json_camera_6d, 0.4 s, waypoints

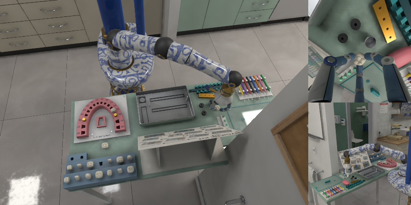R 340 26 1115, 0 50 87, 89 -39 23, 26, tips 0 -21 146, 19 11 146, -18 10 146. Base. Camera 1030, 0 -50 -87
{"arm": {"position": [0.340, 0.026, 1.115], "rotation": [-0.451, -0.773, 0.446, 0.892, -0.389, 0.229], "gripper": 0.026, "thumb": [0.000, -0.021, 0.146], "index": [0.019, 0.011, 0.146], "middle": [-0.018, 0.010, 0.146]}, "base": [0.000, 0.000, 0.000]}

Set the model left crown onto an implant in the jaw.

{"arm": {"position": [0.306, 0.004, 1.071], "rotation": [-0.457, -0.772, 0.443, 0.889, -0.393, 0.233], "gripper": 0.011, "thumb": [0.000, -0.015, 0.143], "index": [0.010, 0.006, 0.142], "middle": [-0.009, 0.005, 0.142]}, "base": [0.000, 0.000, 0.000]}
